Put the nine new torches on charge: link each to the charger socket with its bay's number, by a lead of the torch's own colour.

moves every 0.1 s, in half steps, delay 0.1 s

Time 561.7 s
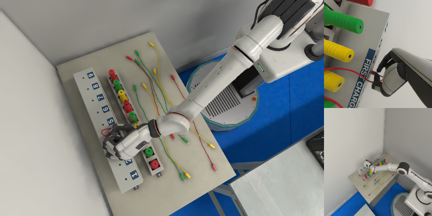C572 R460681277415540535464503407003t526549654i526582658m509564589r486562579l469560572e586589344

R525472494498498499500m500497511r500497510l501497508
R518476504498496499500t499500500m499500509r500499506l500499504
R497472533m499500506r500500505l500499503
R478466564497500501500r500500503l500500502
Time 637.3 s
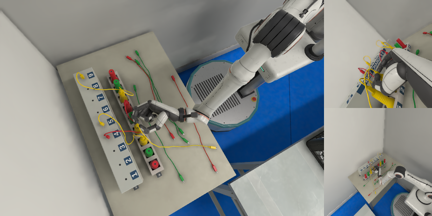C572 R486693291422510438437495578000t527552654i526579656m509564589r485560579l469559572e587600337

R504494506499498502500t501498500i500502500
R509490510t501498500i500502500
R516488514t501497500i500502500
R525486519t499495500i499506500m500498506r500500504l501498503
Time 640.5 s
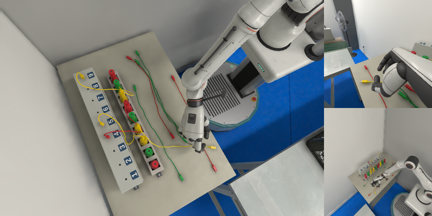C572 R563706276547581464457485411008t525546654i525588657m509561605r486557594l469555584e587573358

R514522490515470512500
R503516497512480508500
R500510500508488507500
R499504502503494503500
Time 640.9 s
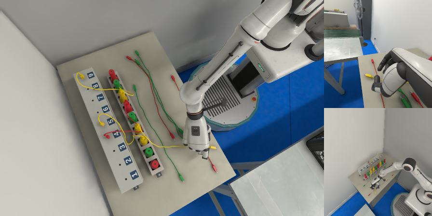C572 R568713275546588488482496402008t525546654i525588657m509561605r486557594l469555584e588576353

hold
hold
hold
R520504498
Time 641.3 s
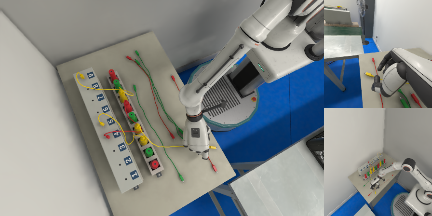C572 R568714275545589492486499401008t525546654i525588657m509561605r486557594l469555584e588577352

R536510493
R545518492
R540526495
R524532498
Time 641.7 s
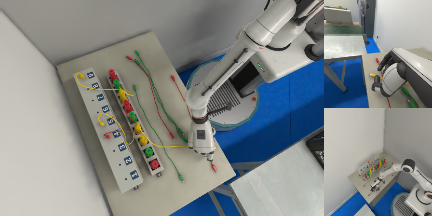C572 R575717273545589492486499401008t525546654i525588657m509561605r486557594l469555584e590577350

R508534501
R501526503
R499518502
R499508502
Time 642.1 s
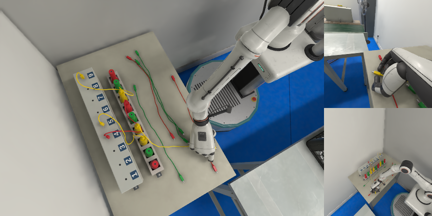C572 R577724273545589492486499401008t525546654i525588657m509561605r486557594l469555584e589581348

hold
hold
Rt499502501i500497500
Rt500504501i501495500
hold
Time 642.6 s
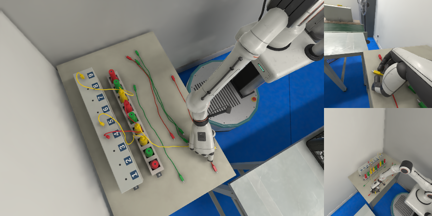C572 R577725273545589492486499401006t525547654i525587657m509561605r486557594l469555584e588582347

Rt499504500i500495500
Ri500495500
Rt499502500i500495500
Rt499498500i500499499
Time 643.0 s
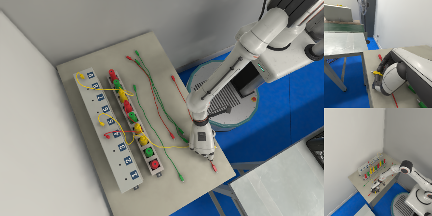C572 R577725273545589492486499401000t525551655i526582657m509561605r486557594l469555584e588582347

Rt500507496i501492495m500501498r500500498l501500498
Rt501516492i503485491m500500495r500500496l501501496
Rt502522489i504480488r500500496
Rt502517492i503484491m500500495r500500496l501501496
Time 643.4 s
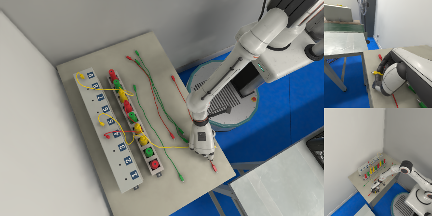C572 R577725273545589492486499401000t525552653i526580656m509562602r486557591l470556582e588582347

Rt502513494i503486493m500500495r500500496l501501496
R501500503t501509496i502490495r500501496
Rm500500496r500501496l500501497
R501502503t501510496i501489495m500500496r500501496l500501497
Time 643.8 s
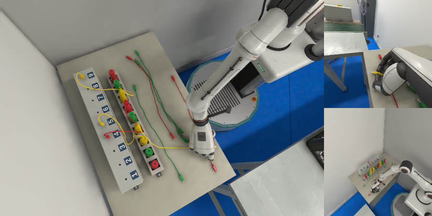C572 R577725273545589492486499401000t525552653i527580656m509562596r486558586l470557577e588582347

Rt502512494i502487493m500500496r500501496l500501497
R501500503t502515493i503485492m500501496r500501496l500501497
R504496501499502504500t502517492i503483490r499501497
R506488502497504509500t502519491i504481489m500502498r499502498l500501498
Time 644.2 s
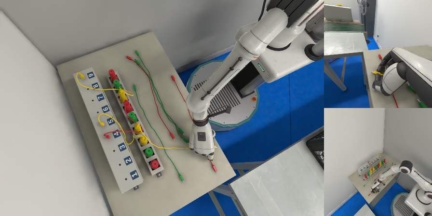C572 R577725273544589492486499401000t525552653i526580656m509562591r486559581l469559573e588582347

R502478501496504518500m500502498
R494468498496506524500t502514493i503485491r500502499
R484462492496508530500t503516492i504483490r500502499
R473458486497508535500t503519490i504481488
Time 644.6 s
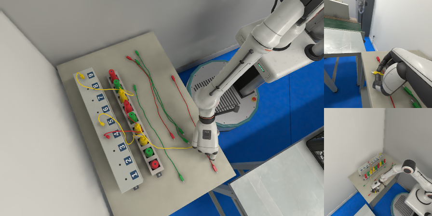C572 R576720272530595488482493402000t525553654i526580657m509565589r486560579l469559572e593575349

R462458481496508537500t503521489i503479486
R453458477496510537500
R446462477499510534500t504522489i503478487
R441460474499508534500t504523488
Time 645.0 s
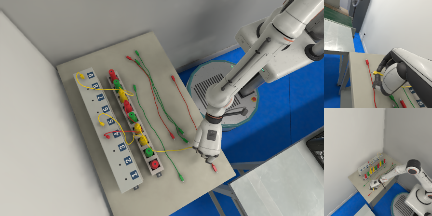C572 R565712267503599484478485404000t525552654i526579656m509565589r486561579l469559572e601566351

R440460473500508532500
R438458470500508532500
R436458472500506532500
R434458471502506530500
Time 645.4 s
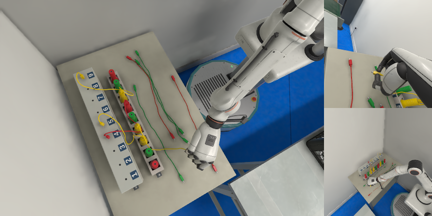C572 R552705262483597485476481405000t525552654i526579657m509565589r486561579l469559572e605564351

R434456471503506528500
R435458473502506526500
R433458475502506526500
R431458474502506526500
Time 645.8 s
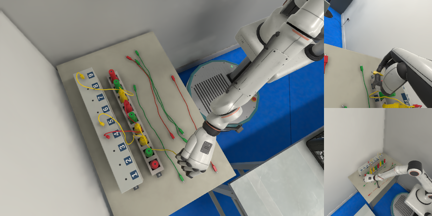C572 R535695255462592488476478405000t525552654i526579657m509565589r486561579l469559572e606564349

R434458475504506525500
R432458477504506525500
R431458478504504525500
R431460480504504525500
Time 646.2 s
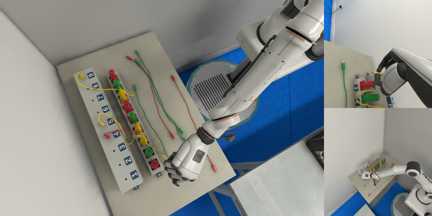C572 R520687249446584493476477406000t525552654i526579657m509565589r486561579l469559572e605567347

R430458482506506525500
R427458485508508526500
R427462490509508524500
R424464495511508525500
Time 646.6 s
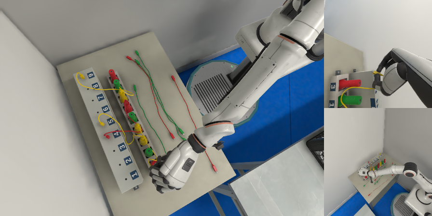C572 R504678245433574500476478405000t525552654i526579657m509565589r486561579l469559572e603571344

R418468504512508525500
R418474512513510524500
R414486521517512523500
R417500526522512522500
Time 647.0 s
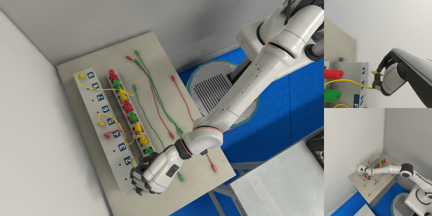C572 R486672247422562512473484405000t525552654i526579657m509565589r486561579l469559572e599578341

R433518528523512519500
R454528524522512516500
R475530517519510513500
R491522508512508508500
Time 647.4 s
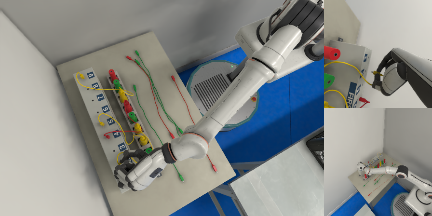C572 R473676252418549528466497406000t525552654i526579657m509565589r486561579l469559572e593589337

R499510504
hold
R499496504501500503500t502523487i505477486
hold
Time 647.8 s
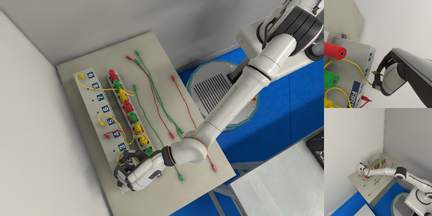C572 R472679253417546532463499407000t525552654i526579657m509565589r486561579l469559572e593594334

R501498503
hold
hold
R497504501498498499500
R496512501496498501500
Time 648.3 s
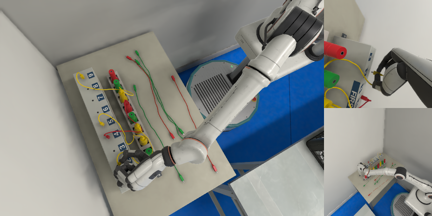C572 R472679253417545533463500407000t525552654i526579657m509565589r486561579l469559572e593594334

R497514501
R501510503
R503506503t502520490i504480489
R505506504t501516492i503484491m500500498r499501498l500501499
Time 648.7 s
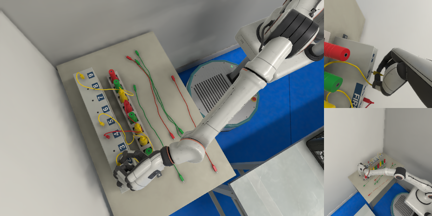C572 R471682253417546531464498407000t525552654i526579657m509565589r486561579l469559572e592596334

R499504502t501511495i502488494
R497506503t502514494i503486493m500500499r500500499
R498508506498500499500t502516492i503484491m500500501r500500501l501499501
R502512507496500501500t503518491i504482489
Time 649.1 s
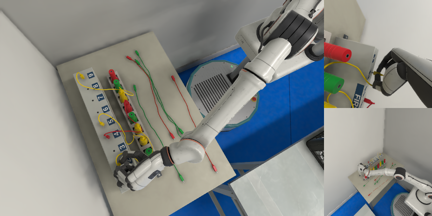C572 R471682252417546531464498407000t524552654i526579657m509565587r485562578l468560571e592597334

R502514507t503520490i504480488
R502516507t504522489i505477486m500500501
R501518509498500499500t504523488i505476485
R501520509
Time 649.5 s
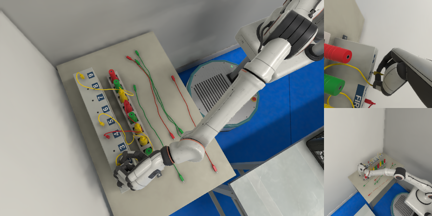C572 R471683252416546530464495407000t523553654i526580657m509565588r486562579l469559572e592597334

R501522511500500500500
R501522511500500500500
R502522511498500499500
R502520511
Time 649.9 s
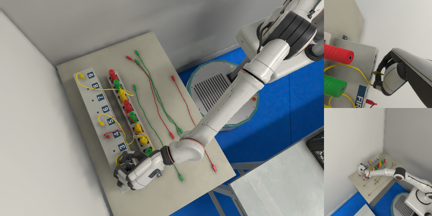C572 R471684252416546529464493407000t522554654i526580658m509565589r486562579l469559572e591598334

R502520511
hold
R502520511
hold
R502520511500500500500
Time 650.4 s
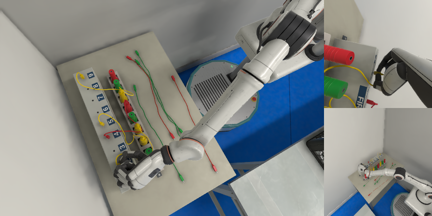C572 R471684252416546528464492407000t522554654i526580658m509565589r486562579l469559572e591598334

R502524513493500502500
R503526516489500502500
R502524513496500501500
R501526511505500498500
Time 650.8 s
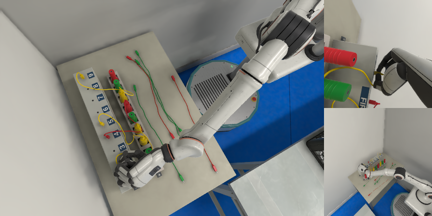C572 R471685253415546526464485408000t522554653i526580658m509565589r486562579l469559572e591598334

R500530513503500499500
R500532513498500499500
R500532513498500499500
hold
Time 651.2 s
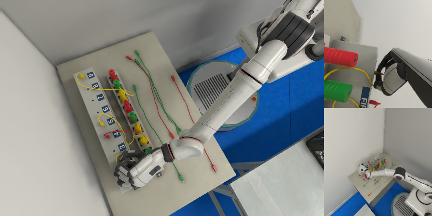C572 R471685253415545525464484408000t521554653i526580658m509565589r486562579l469559572e591598334

hold
R501510509501500498500i505476485
R501492504t506514493i504483489m500498504r500499502l501499502
R502488501500500500500t504501498i501496495m500499508r500497508l501497507
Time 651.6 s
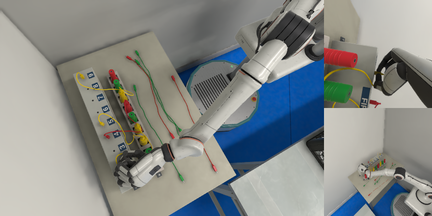C572 R471685253415546525464484408000t522554653i526580658m509564589r486562579l469559572e591598334

R504490499t502493501i496506499m500497512r500495510l501497511
R513490498t499492501i490509499m499500509r500497510l501498509
R518480496t500492502i495508501m499500508r500499507l501499505
R525476496t500496501i498504500m500500503r500500503l501500502
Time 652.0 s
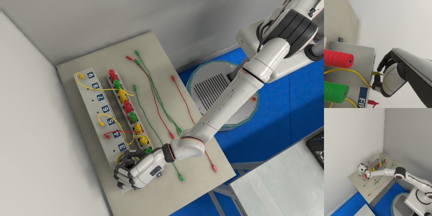C572 R472683252415546525464484408006t524547654i525586656m509562601r486557591l469556583e592596334

R525474496t500499500i500501500m500500503r500500502
R520480496500496500500t500501500i500499500m500500502l500500501
R513488498501492503500
R514488503501486503500
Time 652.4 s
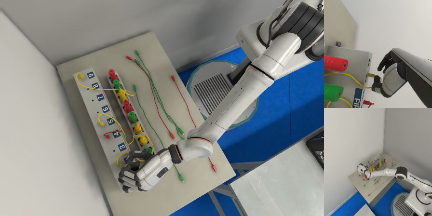C572 R477679250414545523467484407009t524545655i525589657m509562605r486557594l470556584e595591335

R519480507501482503500
R523474514501478503500
R526474522504474501500
R527474533504474499500
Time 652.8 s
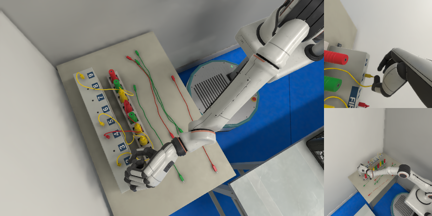C572 R481675251411543513479484404009t524546655i525588657m509562605r486557594l469556585e595584339

R527472539504474499500
R525474545506474500500
R525474549506474500500
R529476552507476498500
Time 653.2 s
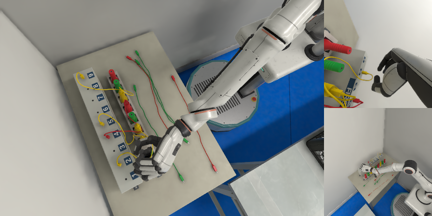C572 R487669258409542494501489401008t524546655i525588657m509562605r486557594l469556585e597572348

R529476557507476498500
R526480560509476499500
R527482564509474499500
R528488565510474497500
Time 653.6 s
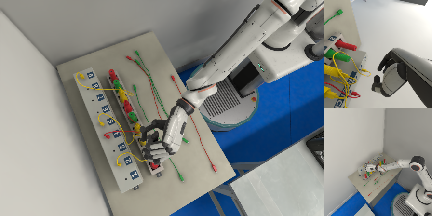C572 R494664269412542480520495402008t524546655i525588657m509562605r486557594l469556585e599562359

R530494567512474496500
R529502569512474496500
R527506569512474496500
R516506546510484497500
